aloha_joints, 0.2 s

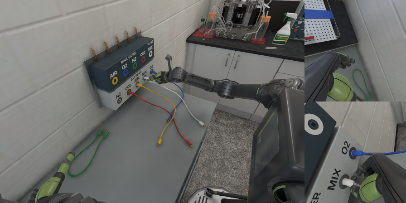R joints 45 38 -33 92 10 -71 144, 682 -326 156, 88 31 -36, 17 -92 -37, 1, tips 9 34 123, 16 56 125, 7 45 63, -10 43 56, -22 42 51. L joints 58 71 -23 111 -111 82 -49, 534 360 342, 69 -62 -37, -37 -74 56, 96, tips 15 12 123, 21 -106 124, 4 -106 125, -13 -107 122, -28 -104 102. Torso joints 419. Base. Camera 252 380 694, 38 -64 -66, -88 -48 -4
[1.019, 1.232, -0.407, 1.929, -1.937, 1.426, -0.854, 1.00, 0.015, 0.012, 0.123, 0.021, -0.106, 0.124, 0.004, -0.106, 0.125, -0.013, -0.107, 0.122, -0.028, -0.104, 0.102, 0.784, 0.665, -0.579, 1.603, 0.173, -1.235, 2.508, 0.01, 0.009, 0.034, 0.123, 0.016, 0.056, 0.125, 0.007, 0.045, 0.063, -0.010, 0.043, 0.056, -0.022, 0.042, 0.051, 0.419, 0.000, 0.000, 0.000]

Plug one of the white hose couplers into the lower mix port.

[1.017, 1.236, -0.405, 1.932, -1.934, 1.425, -0.853, 1.00, 0.015, 0.012, 0.123, 0.021, -0.106, 0.124, 0.004, -0.106, 0.125, -0.013, -0.107, 0.122, -0.028, -0.104, 0.102, 0.778, 0.671, -0.576, 1.617, 0.178, -1.234, 2.508, 0.00, 0.019, 0.062, 0.111, 0.022, 0.027, 0.110, 0.007, 0.045, 0.065, -0.010, 0.042, 0.058, -0.022, 0.041, 0.052, 0.419, 0.000, 0.000, -0.001]
